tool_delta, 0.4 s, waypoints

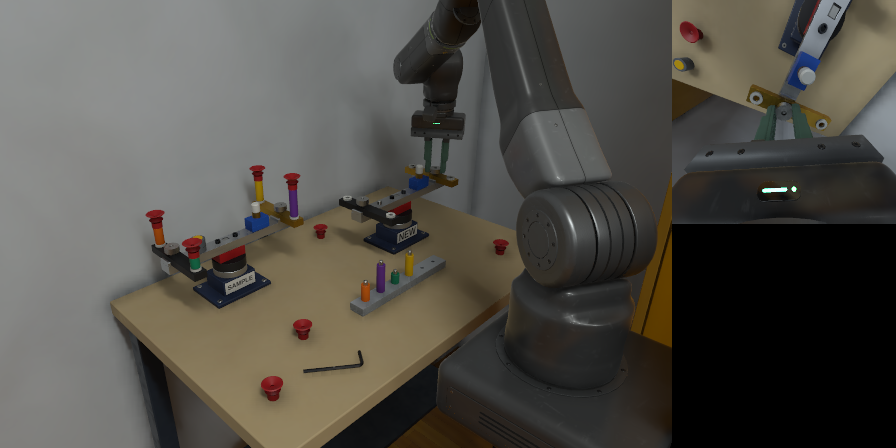R 215 444 1185, 0 100 0, -96 0 29, 22. Base. Camera 1380, -1 44 90, 100 2 0

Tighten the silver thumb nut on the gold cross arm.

R501500500500500601478 B500500500
